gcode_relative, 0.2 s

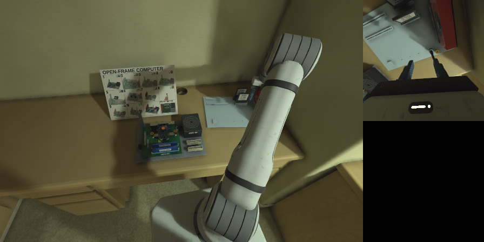R 567 -389 179, -1 1 -100, -43 -90 0, 52. Camera -1 136 778, 63 -12 -77, -19 -98 0

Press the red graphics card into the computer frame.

G91 G1 X11.6 Y-43.7 Z-9.4 A-0.3 B-0.2 C6.2 S51.8
